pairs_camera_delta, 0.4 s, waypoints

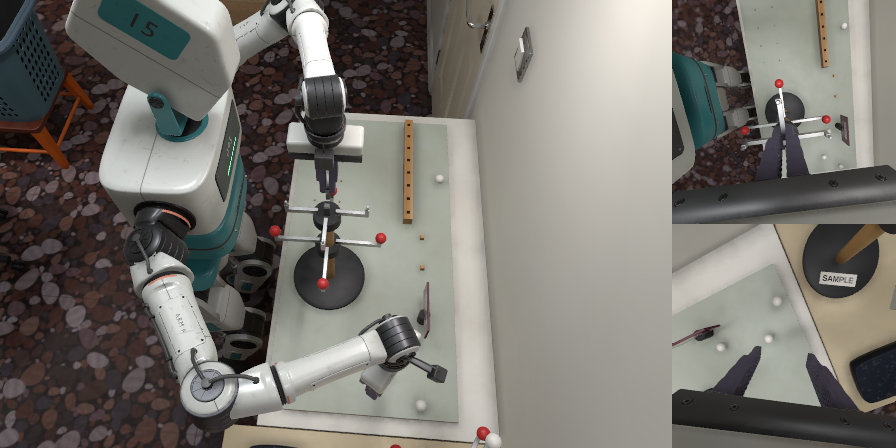R 100 315 1060, 0 49 87, -61 69 -39, 76. L -16 -77 1015, 1 45 89, 100 6 -4, 7. Base. Camera 1235, 0 -50 -87

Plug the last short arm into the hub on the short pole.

R: position x=+0 y=+0 z=+0 | L: position x=+0 y=+5 z=+7 rotation rx=-0.2 ry=+0.1 rz=+0.4 grip=-7 | base forward=+0 left=+0 turn_left=+0.0
